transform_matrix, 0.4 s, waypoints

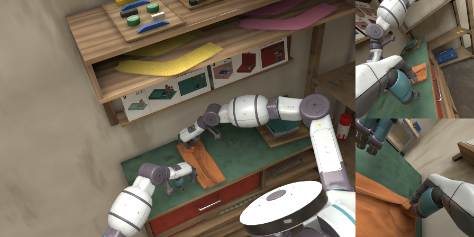R 895 -25 923, 33 -1 -95, 24 97 7, 0, tips 21 46 154, 31 62 155, 4 58 153. L 684 86 918, 6 -18 -98, -26 95 -19, 28, tips 21 -34 153, 30 -82 154, 6 -82 154. Base. Camera -249 397 2185, 71 -24 -66, -43 -89 -14
right matrix: -0.914 0.242 0.326 0.895 0.252 0.968 -0.011 -0.025 -0.318 0.073 -0.945 0.923; gripper: 0.000; thumb: 0.021 0.046 0.154; index: 0.031 0.062 0.155; middle: 0.004 0.058 0.153
left matrix: -0.963 -0.262 0.060 0.684 -0.268 0.947 -0.176 0.086 -0.010 -0.186 -0.983 0.918; gripper: 0.028; thumb: 0.021 -0.034 0.153; index: 0.030 -0.082 0.154; middle: 0.006 -0.082 0.154
base: 0.000 0.000 0.000

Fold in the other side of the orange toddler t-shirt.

right matrix: -0.920 0.186 0.344 0.896 0.196 0.981 -0.006 -0.001 -0.339 0.061 -0.939 0.925; thumb: 0.026 0.082 0.137; index: 0.028 0.038 0.143; middle: 0.007 0.049 0.148
left matrix: -0.963 -0.262 0.060 0.684 -0.268 0.947 -0.176 0.086 -0.010 -0.186 -0.983 0.917; thumb: 0.022 -0.033 0.153
